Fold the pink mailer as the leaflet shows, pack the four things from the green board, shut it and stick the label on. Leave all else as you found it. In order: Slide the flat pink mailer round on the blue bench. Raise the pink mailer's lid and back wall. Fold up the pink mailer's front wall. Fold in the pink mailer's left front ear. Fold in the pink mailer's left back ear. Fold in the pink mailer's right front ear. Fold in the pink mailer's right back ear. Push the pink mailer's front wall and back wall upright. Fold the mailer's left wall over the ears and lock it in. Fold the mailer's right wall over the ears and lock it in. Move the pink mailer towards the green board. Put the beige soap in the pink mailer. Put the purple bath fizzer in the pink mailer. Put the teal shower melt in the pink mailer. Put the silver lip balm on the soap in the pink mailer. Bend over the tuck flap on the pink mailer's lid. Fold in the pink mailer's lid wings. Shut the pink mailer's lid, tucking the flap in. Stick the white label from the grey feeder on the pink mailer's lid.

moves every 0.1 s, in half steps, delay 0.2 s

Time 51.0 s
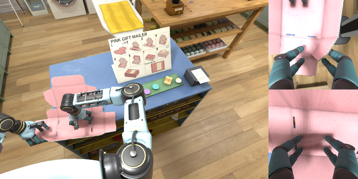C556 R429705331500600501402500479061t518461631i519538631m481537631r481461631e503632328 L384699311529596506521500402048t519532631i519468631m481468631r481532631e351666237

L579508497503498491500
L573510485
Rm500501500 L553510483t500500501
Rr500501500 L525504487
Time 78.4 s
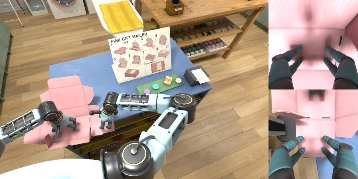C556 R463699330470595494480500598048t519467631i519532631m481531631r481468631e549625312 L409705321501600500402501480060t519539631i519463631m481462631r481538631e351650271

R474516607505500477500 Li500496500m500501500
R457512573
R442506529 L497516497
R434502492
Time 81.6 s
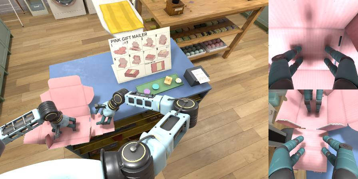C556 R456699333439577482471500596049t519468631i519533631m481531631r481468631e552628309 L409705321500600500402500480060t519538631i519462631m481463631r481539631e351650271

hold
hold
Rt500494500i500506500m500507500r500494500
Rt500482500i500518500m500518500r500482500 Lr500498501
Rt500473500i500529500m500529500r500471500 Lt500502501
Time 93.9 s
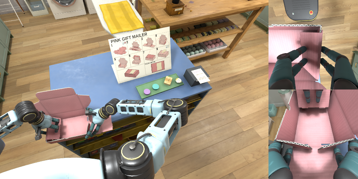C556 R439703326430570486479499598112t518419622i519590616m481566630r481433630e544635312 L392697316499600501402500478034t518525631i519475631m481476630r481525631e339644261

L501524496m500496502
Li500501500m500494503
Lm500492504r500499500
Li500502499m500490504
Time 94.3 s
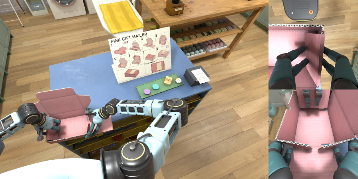C556 R439703326430570486479499598112t518419622i519590616m481566630r481433630e544635312 L392701316499600502402500478037t518525631i519473632m481481629r481526631e339645261

Lm500489504
Lm500490503
Lm500493502
Lt500491498i500513497m500515497r500487497
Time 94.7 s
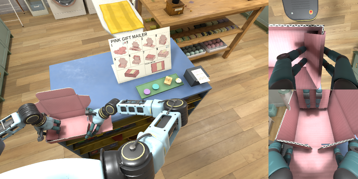C556 R439703326430570486479499598112t518419622i519590617m481566630r481433630e544635312 L392701316499600501402499478035t518525631i519474631m481474632r481526631e339646260

R500500500 L497506497t500480493i500529489m500535486r500471489
L496506495t500471486i500542477m500547473r500458477
L496504495t500473487i500536479m500538477r500461477
Lt500479490i500527483m500528482r500466480
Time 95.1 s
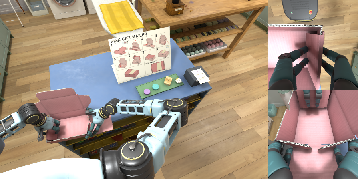C556 R439703326430570486479499598112t518419622i519590617m481566630r481433630e545635312 L392702316499600501402499478018t518519629i519485629m481485630r481519630e339646260

L498498494r500468481
hold
L496498495i500527483
L496500495
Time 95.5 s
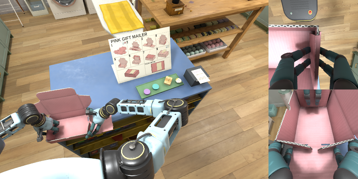C556 R439703326430570486479500598112t518419622i519590617m481565630r481433630e545635312 L391702316499600501402499478011t518515627i519488628m481488629r481515628e339646260

L494500496
L492500496
L492500494
L492500494
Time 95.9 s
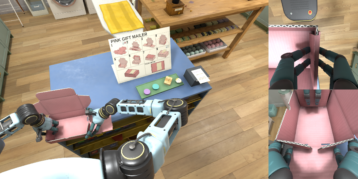C556 R439703326430570486479499598112t518419622i519589617m481565630r481433630e545635312 L390702315499600501402499478011t518514627i519487628m481487629r481514628e338645259

L492502494t500483492i500529482m500529482r500470482
hold
R502500499 L492502496
L492502496
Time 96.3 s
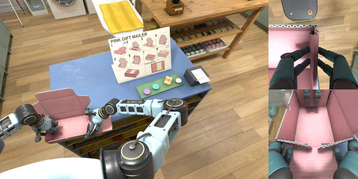C556 R439703326430570486479499598112t518419622i519589617m481565630r481433630e544635312 L389703315500600501402500478010t518513627i519487628m481487629r481513628e338645258

L495506497
L495508497
hold
hold
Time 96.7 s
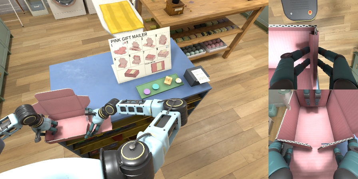C556 R438703326430570486480499598112t518420622i519589617m481565630r481434630e544635313 L389703315500600501402500478010t518513627i519487628m481487629r481513627e338645258

hold
L497506497t500490496i500519490m500519490r500482491
L499506498t500498500i500503499m500503499r500497499
L501506497t500502500i500498500m500498500r500502500
L504506499t500504500i500497500m500497500r500504500
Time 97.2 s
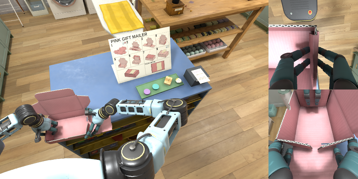C556 R438703326430570486480499598112t518420622i519589617m481565630r481434630e544635313 L389703315500600501402500478012t518513627i519485628m481485629r481513628e338645258

R503500501499500498500 L506506498t500509501i500492501m500491500r500508501
L506504498t500523503i500478502m500477501r500522503
L506504498i500474502m500474501r500524503
L506500500t500514502i500475501m500483501r500516502
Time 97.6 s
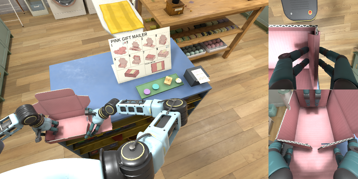C556 R439703326430570486480499598112t518419622i519589617m481566630r481434630e544635313 L390703315500600501402500478031t518524629i519477629m481476630r481522629e338646258

L508498499i500482500m500495501
L508498499i500489499
L508498499i500502500m500502500
L508500499i500508501
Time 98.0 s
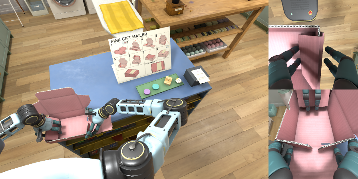C556 R439703326430570486480499598112t518419622i519589617m481566630r481434630e544635313 L390703315500600500402500478068t518538631i519454631m481460631r481538631e339646259

L509500501i500510501
L509500501
L506502500
L506502500
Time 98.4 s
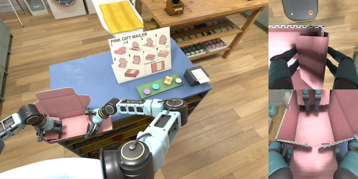C556 R439703326430570486480499598112t518419622i519589617m481566630r481434630e544635313 L392703316500600500402500478062t518538631i519460631m481462631r481538631e340646260

L506504500
L506506500
L504506499
L504510499
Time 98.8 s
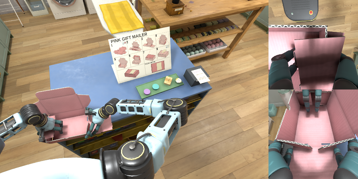C556 R439703326430570486480499598112t518419622i519589617m481566630r481434630e544635313 L393704316499600500402500478061t518538631i519461631m481462631r481538631e340647260

L501516497
L501524497
R499500498 L501524497
Lr500498501
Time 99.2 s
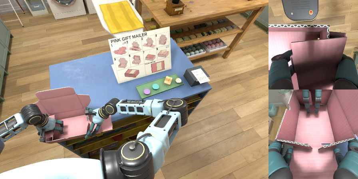C556 R439703326430570486480499598112t518419622i519590617m481566630r481434630e544635313 L393705316499600501402499478062t518539631i519461631m481462631r481539631e341647261

hold
hold
Lt500496500i500505500m500505500r500494500
R504496501m500496501r500504501 Lt500493500i500510499m500510499r500489499
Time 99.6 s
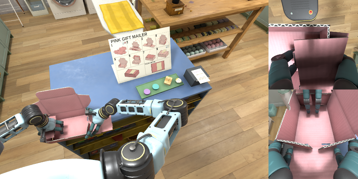C556 R439703326430570486480499598112t518419622i519590616m481566630r481434630e544635313 L393705316499600500402499479062t518540631i519461631m481462631r481541631e341647261

R518488503t500501500i500499500m500499500r500501500
R534478508t500498499i500502499m500502500r500498500 Lr500491500
R554468512t500495497i500504497m500504500r500496499 Li500506500m500503500
R566460514t500490494m500511495r500489494 Lt500498500i500504500m500500501r500497500
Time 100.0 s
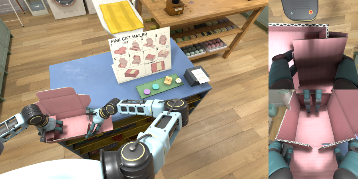C556 R440703326430570486480500598112t518419622i519590617m481566629r481434630e545635312 L393705316499600500402499478055t518536630i519465630m481470630r481535630e341647261

R568458516t500491494m500520488r500480488 Lt500500501i500502501m500498501r500500501
R559464512t500497498m500517490r500483490 Lt500501501i500499501m500496501r500501501
R539476508t500503502i500499500m500511493r500489493 Lt500502501i500498501m500496501r500502501
R520488504i500496503m500504497 Lt500501500i500497501m500496501r500502501
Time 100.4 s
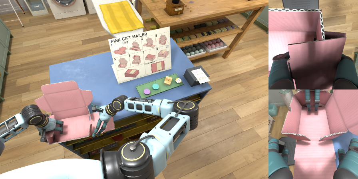C556 R451696329430570486480499598112t518410616i519594614m481582622r481418622e553629307 L393706316500600501402500479053t518536631i519467630m481469630r481535631e341647260

Ri500493505 Lt500501500m500496501r500502500
Ri500494504 Li500497501m500495501
Lr500501500
hold
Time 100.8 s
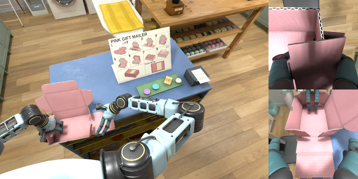C556 R454695329430570486480500598112t518413619i519589617m481586619r481414619e555627305 L393706316501600501402501478056t518538631i519466630m481468630r481537631e341647260

hold
R498502501t501499499i500502499m500502499r500498499 Li500497501
R488516502501494504500t501492494i500509494m500508494r500491494
R477534506500490506500e473522521
R465546507501486510500
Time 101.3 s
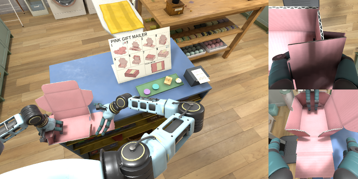C556 R453695329430570486479500598112t519412617i519589617m481589617r481411617e555628305 L393706316501600501402501479056t518538631i519466630m481468630r481538631e340647260

R458550507499484511500i500502498r500498498 Lr500501500
R457544504501484510500
R457536497502486508500
R460526488506492504500 Lt500501500
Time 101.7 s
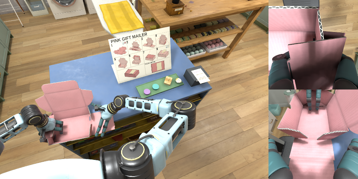C556 R447702330428566480471499596112t519406613i519594613m481593614r481406613e548634310 L393706316501600501402501479056t518538631i519466630m481468631r481539631e340647260

R464518480508498504500
R470512474509508503500
R476508472511518503500
R481504475509516501500
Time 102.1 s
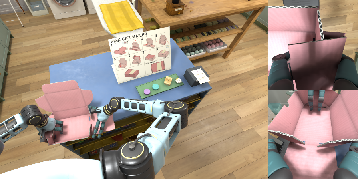C556 R442706329427565480470495595112t519406613i519597611m481593614r481406613e545637311 L393706316501600501402501479057t518539631i519466630m481468630r481540631e340647260

R486502482504510501500i500496504
R490500489
Ri500495505
Ri500494506
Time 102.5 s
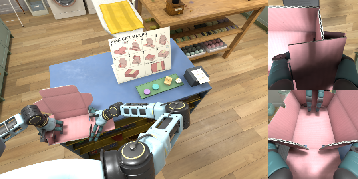C556 R440706326424565489478491597112t519405613i519598610m481593614r481406613e546636310 L393706316501600501402501478057t518539631i519466630m481469631r481540631e340647260

Ri500493506
Ri500495505m500493505r500507505
R492496496494496496500i500497503m500487509r500513509
R491492497488498496500m500487508r500513508
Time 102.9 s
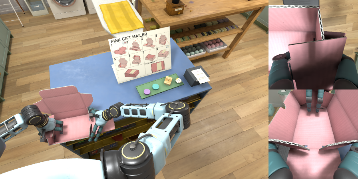C556 R441706326424564490479491597112t519405613i519596611m481592614r481407614e546636310 L393706316501600501402501478057t518540631i519467630m481469631r481540631e340647260

R491490499485498494500t500503503i500492507m500496503r500503503
R491488499486498496500t500504504i500491509m500499501r500500501
R493490498488498496500t501505504i500488510m500498501r500501501
R492490501
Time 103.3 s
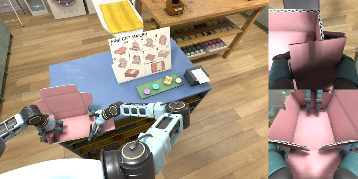C556 R440705327425565487479495598112t518407614i519596611m481583621r481416621e546636310 L393706316501600501402501478057t518540631i519467630m481469630r481540631e340647260

R494490502t502501500i500487510
R494492502
R494492502
R494494502t501500500i499494505
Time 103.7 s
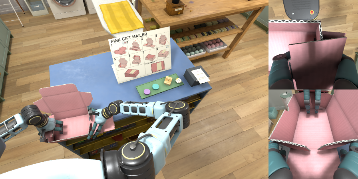C556 R440704327425565486479498598112t518411617i519591615m481580622r481418622e546636311 L393706316501600501402501479056t518540631i519467630m481469630r481540631e340647260

Rt501501501
hold
Ri499495504 L501516496499500503500
Ri499495504
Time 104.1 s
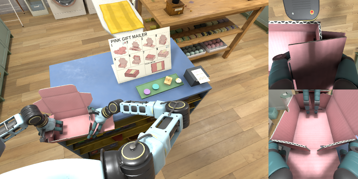C556 R440703328425565485479498598112t518411617i519591616m481580623r481418622e546636311 L393706316501600501402501478057t518539631i519467630m481469630r481540631e340647260

R495496497i499495504
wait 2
R497498490
R499498484
R499498484i499494504
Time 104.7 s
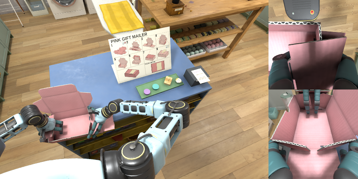C556 R440703328425565485479498598112t518411617i519591615m481580623r481418622e546635311 L393706316501600501402502478057t518539631i519467630m481469630r481540631e340647260

Ri499494505
Ri499494505
Ri499495504
Ri499494505
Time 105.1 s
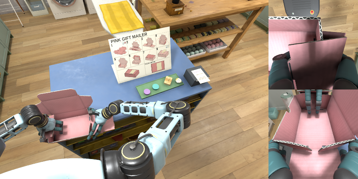C556 R441703326425565485479499598112t518412618i519591616m481580623r481418622e547635310 L393706316501600501402501478057t518540631i519467630m481469630r481540631e340647260

Ri499494505
Rt500513509m500495505r500505504
Rt500519512m500493505r500512507
Ri500493506m500492506r500515508
Rt501510506i501491507m500492505r500511505
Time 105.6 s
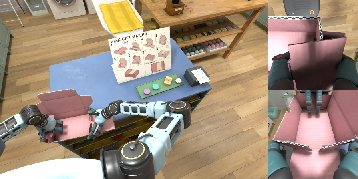C556 R441703326426565484478499598112t518418623i519591616m481577625r481422625e547635310 L393706316501600501402501478057t518540631i519467630m481469630r481540631e340647260

Rt502504502i501491507r500508503
Rt502502501i501491506r500506501
Ri501492505r500506501
Ri501494504m500497500r500506501
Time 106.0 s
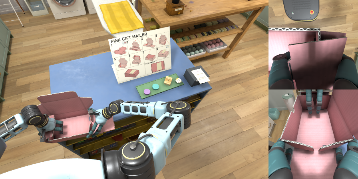C556 R441703326426565483478500598112t519424626i519589618m481571630r481433630e547635310 L393706316501600501402501478057t518540631i519467630m481469630r481540631e340647260

hold
hold
hold
hold
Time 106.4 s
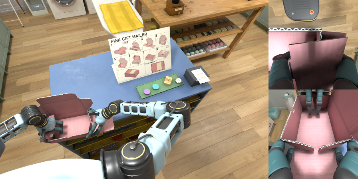C556 R441703326426565484478499598112t519424626i519587619m481569629r481437630e546635310 L393706316501600501402501478058t518540631i519466631m481466631r481540631e340647260

hold
hold
hold
hold
hold
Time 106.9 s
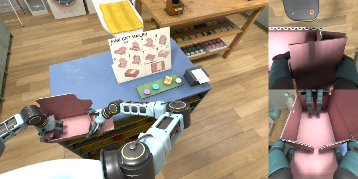C556 R441703326426565484478499598112t519424626i519587619m481568629r481438630e546635310 L393706316501600501402501478058t518540631i519466631m481466631r481541631e340647260

hold
hold
Lt500498500r500498500
Lm500498500
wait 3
L499504498501500497500t500499500i500499500m500499500r500499500
L499494498501500496500t500501500i500500501m500500501r500501500
L499484498502500493500t500502500i500498500m500498500r500502500
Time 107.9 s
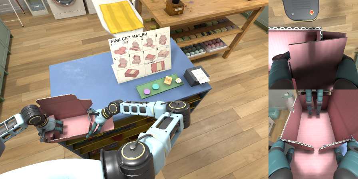C556 R441703326426565484478499598112t519424626i519587619m481568629r481438630e546635311 L393706316501600501402501478058t518540631i519465631m481465631r481540631e340647260

Rm500501500 L499474498503500491500t500505500i500496500m500496500r500504500
Rm500499501 L497468499504500486500t500511500i500486500m500487500r500511500
Rm500498502 L497464499505500482500t500515500i500482500m500482500r500514500
Rm500500501r500503501 L497464499505500475500t500510500m500485500r500510500
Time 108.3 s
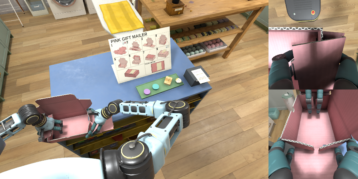C556 R440703326426565484478500598112t520424626i519587619m481569630r481438630e546635311 L393703316505600502403506478068t518545631i519461631m481461631r481544631e339646259

Rm500501500r500504501 L497464499506500468500t500504500
L497464497508500460500
L495462497510500453500
L492462496512500446500
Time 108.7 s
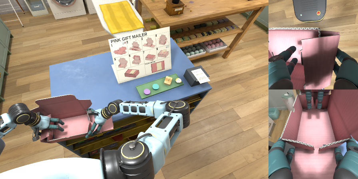C556 R440703326426565484478500598112t520424627i519586619m481569630r481439631e546635311 L393698316517598504404518479092t518554631i519447631m481447631r481554631e336645255

L491464497515500438500
L485466494516500427500
L481468494518500420500
L477470495520500413500
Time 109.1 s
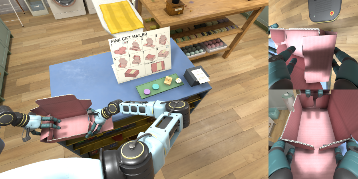C556 R440703326426565484478500598112t520425627i519586619m481569630r481439631e546635311 L393691316549586510416550482092t518554631i519446631m481446631r481555631e330641242

L473474496521498415500
L479480499517498436500r500499501
Lr500498501
hold
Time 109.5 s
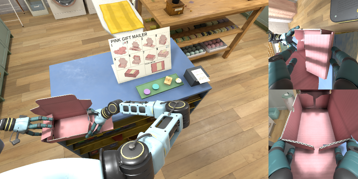C556 R440703326426565483478500598112t520425627i519586619m481569630r481439631e546635311 L390687315578560516441580487093t518555631i519446631m481446631r481555631e328640234

Lt500499500
hold
Lt501498500r500497500
hold
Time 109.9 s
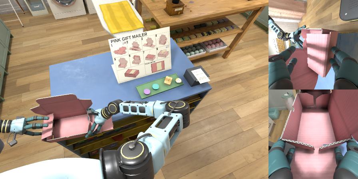C556 R440703326426565484478500598112t520425627i519587619m481569630r481440631e546635311 L389686315584550519451586490093t518555631i519446631m481446631r481555631e329641231

hold
Lt500499501
L504500499r500498501
hold
hold
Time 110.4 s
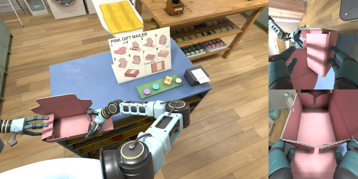C556 R440703326426565484478500598112t520425627i519587619m481569630r481440631e546635311 L389686315584550519451586490092t519554631i519446631m481446631r481554631e329641231

hold
Lt499501500i500506500m500506500r500499500
L504502499i500512500m500512500r500501500
L504504501501500502500i500513500m500512500
Lt500501500i500512500m500512500
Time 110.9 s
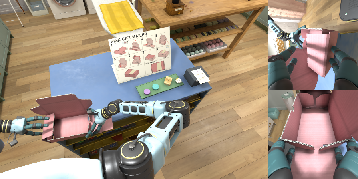C556 R440703326426565484478500598112t520425627i519587619m481569630r481440631e546635311 L389686315584550519451586490090t519555631i519448631m481448631r481554631e329642232

L503504501499502503500i500512500m500512500
L503504501499502504500i500512500m500512500
L505506503500502506500i500512500m500512500
L505506503499500509500i500501500m500501500r500498500
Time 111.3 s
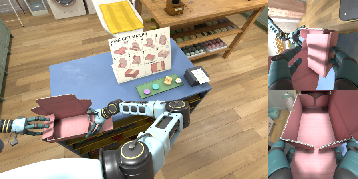C556 R440703326426565484478500598112t520425627i519587619m481569630r481440631e546635311 L390687316584551518450586489077t518556631i519463631m481463631r481556631e329642232

L509506501498500513500t500494501i500505499m500505499r500490502
L509508501495500518500t500492501i500505499m500506499r500488502
L513508502495500529500i500506499r500489501
L515508501492500539500t500495500i500505499m500505499r500491500
